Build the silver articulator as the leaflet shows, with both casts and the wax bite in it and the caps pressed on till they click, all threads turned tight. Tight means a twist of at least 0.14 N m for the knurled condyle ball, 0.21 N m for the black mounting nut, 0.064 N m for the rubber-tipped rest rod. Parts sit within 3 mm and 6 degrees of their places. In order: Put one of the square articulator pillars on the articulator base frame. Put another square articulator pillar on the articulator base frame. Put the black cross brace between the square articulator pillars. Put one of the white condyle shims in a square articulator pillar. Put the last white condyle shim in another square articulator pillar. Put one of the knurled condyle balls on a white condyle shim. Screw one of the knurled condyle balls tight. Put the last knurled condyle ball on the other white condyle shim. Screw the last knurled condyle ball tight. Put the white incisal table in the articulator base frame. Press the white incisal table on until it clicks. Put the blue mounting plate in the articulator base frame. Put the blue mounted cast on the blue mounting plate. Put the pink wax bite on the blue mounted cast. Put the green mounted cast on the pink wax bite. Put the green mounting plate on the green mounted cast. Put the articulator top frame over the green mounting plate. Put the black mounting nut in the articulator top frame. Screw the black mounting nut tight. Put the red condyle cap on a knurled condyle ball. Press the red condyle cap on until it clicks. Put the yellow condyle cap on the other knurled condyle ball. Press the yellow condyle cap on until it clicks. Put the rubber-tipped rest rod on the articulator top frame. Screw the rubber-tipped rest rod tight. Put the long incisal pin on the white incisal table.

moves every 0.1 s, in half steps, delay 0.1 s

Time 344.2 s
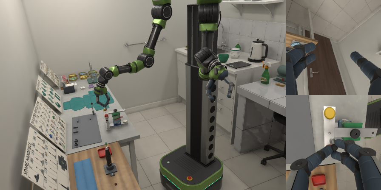C523 R417679627513599509592485537000t500491645i512511647m488502644e496615680 L582619503492579439580469449067t500542645i512458647m488459647e596628614

hold
hold
hold
hold
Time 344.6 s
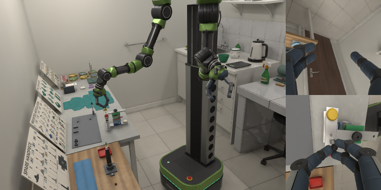C523 R417680628514599510591483539000t500491645i512511647m488502644e495614679 L582619503492579439580469449067t500542645i512458647m488459647e596628614

R500500503499500501500
R500504506497500503500
R501506510
R501508513497500503500
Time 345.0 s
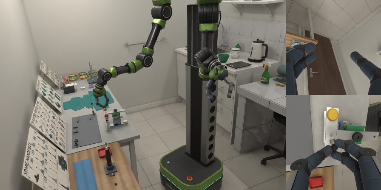C523 R416680628513599509591485539000t500491645i512511647m488502644e496615680 L582619503492579439580469449067t500542645i512458647m488459647e596628614

R501508513496500504500
R500508511
R500508508
R501508504
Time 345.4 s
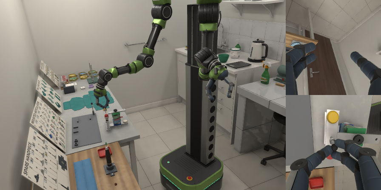C523 R416682630511599507591487539000t500491645i512511647m488502644e497616682 L582619503492579439580469449067t500542645i512458647m488459647e596628614

R501510501
R501510501
R501508501
R501508501
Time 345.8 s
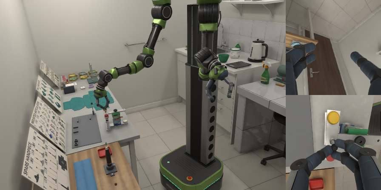C523 R416684630511599507591487539000t500491645i512511647m488502644e497616682 L582619503492579439580469449067t500542645i512458647m488459647e596628614

R501508501
R501508501
hold
hold
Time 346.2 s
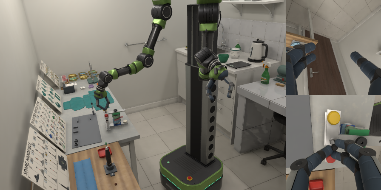C523 R416685630511599507591487539000t500491645i512511647m488502644e496616682 L582619503492579439580469449067t500542645i512458647m488459647e596628614

R503498503500508500500
R501500504499548499500t500508496i500485493m500498499
R498500507499594499500t500509496
R497500508500628500500
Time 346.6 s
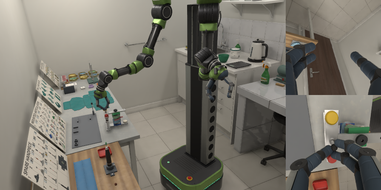C523 R416685630514599504597486517000t500490645i512510647m488501643e496615681 L582619503492579439580469449067t500542645i512458647m488459647e596628614

R497500508500642500500i500486494m500498499
R500500508503646500500
R500498508503646500500
R501498507503646500500
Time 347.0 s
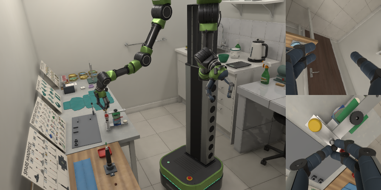C523 R416685631513599492578485439000t500490645i512510647m488501643e490610675 L582619503492579439580469449067t500542645i512458647m488459647e596628614

R502498509503646500500
R504498507501646499500
R504498507501646499500
R505498506501646499500
